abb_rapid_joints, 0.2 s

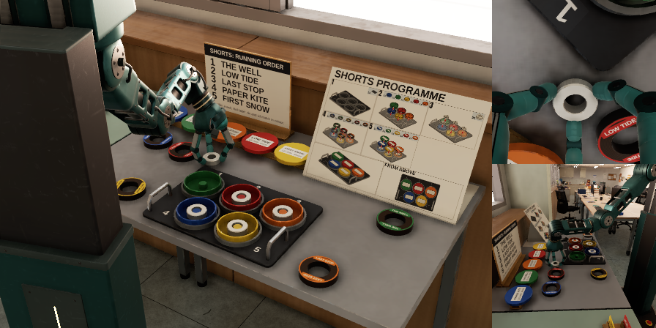R joints -4 40 53 -40 -96 -86, 585 -39 20, 1 0 -100, 6 100 0, 44, tips 0 -30 153, 27 16 152, -26 15 152. Torso joints 658. Base. Camera -874 -559 954, 81 24 -53, 26 -96 -2
MoveAbsJ [-3.6,39.9,52.9,-39.9,-96.3,-86.3], vmax, fine, tool0;
g_MoveTo 44.3;
Set_thumb [0.0,-29.5,152.6];
Set_index [27.3,15.7,152.3];
Set_middle [-26.2,15.1,152.4];
Set_torso [657.9];
Set_base [0.0,0.0,0.0];

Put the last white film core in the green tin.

MoveAbsJ [-3.6,39.6,56.6,-40.2,-98.8,-88.4], vmax, fine, tool0;
g_MoveTo 29.8;
Set_thumb [0.0,-17.9,148.7];
Set_index [13.0,8.2,147.1];
Set_middle [-12.2,6.7,146.6];
